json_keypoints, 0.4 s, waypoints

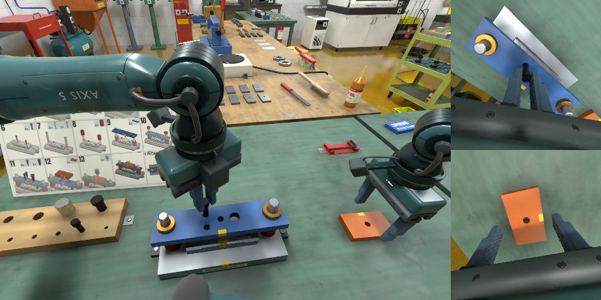R 305 -351 49, 0 0 -100, 100 -4 0, 76. L 329 -7 138, 1 1 -100, 49 -87 0, 13. Base. Head -8 40. Camera 113 -12 427, 76 -11 -64, -14 -99 0
{"right": {"points": [305.2, -351.1, 169.0, 257.5, -349.0, 48.9, 353.4, -352.4, 49.1]}, "left": {"points": [327.0, -8.2, 257.7, 336.8, -21.4, 137.7, 320.4, 7.7, 137.8]}, "base": [0.0, 0.0, 0.000], "head": [-0.140, 0.698]}

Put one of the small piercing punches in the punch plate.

{"right": {"points": [305.3, -351.0, 168.7, 257.6, -348.9, 48.6, 353.5, -352.3, 48.8]}, "left": {"points": [329.2, -9.6, 248.0, 334.3, -16.7, 127.9, 324.5, 0.8, 128.1]}, "base": [-0.3, -0.1, 0.000], "head": [-0.138, 0.699]}
